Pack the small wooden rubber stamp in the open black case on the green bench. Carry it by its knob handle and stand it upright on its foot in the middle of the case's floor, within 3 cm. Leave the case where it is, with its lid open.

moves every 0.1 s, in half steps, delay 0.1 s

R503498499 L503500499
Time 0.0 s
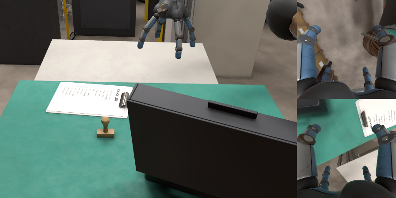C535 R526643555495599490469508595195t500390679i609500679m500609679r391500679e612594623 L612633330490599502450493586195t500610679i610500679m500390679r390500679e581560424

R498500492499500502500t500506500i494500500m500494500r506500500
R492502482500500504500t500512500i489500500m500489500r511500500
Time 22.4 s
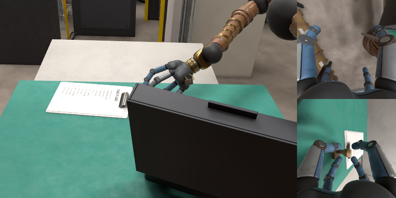C535 R512686533420555477451460577053t500464679i536500679m500536679r464500679e633620626 L612633330490599502450493586195t500610679i610500679m500390679r390500679e581561425

R498496499479520480500
R499498497477520483500
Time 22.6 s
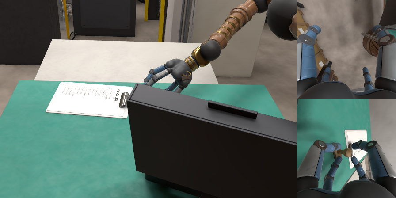C535 R512685533423561478454473585053t500464679i536500679m500536679r464500679e631619626 L612633330490599502450493586195t500610679i610500679m500390679r390500679e581561425

R498498499479520484500e493510487
R498500499480518487500
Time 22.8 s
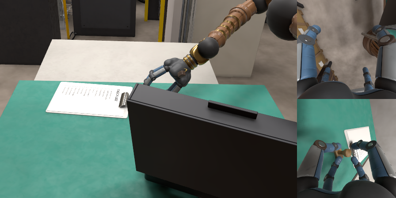C535 R512686532426564478460484590053t500464679i536500679m500536679r464500679e631620625 L612633330490599502450493586195t500610679i610500679m500390679r390500679e581561425

R498500499481518490500
R501500498485514494500
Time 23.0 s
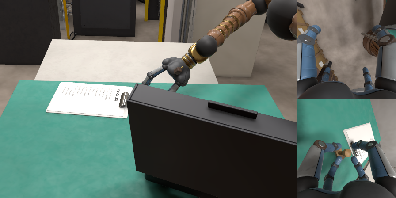C535 R511686532427565479464491593053t500464679i536500679m500536679r464500679e631621624 L612633330490599502450493586195t500610679i610500679m500390679r390500679e581561425

R500498500490510497500e500510491
R502500501495506497500
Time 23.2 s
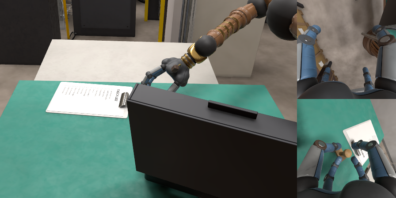C535 R511686532428566479470499596053t500464679i536500679m500536679r464500679e633624623 L612633330490599502450493586195t500610679i610500679m500390679r390500679e581561425

hold
R503498499
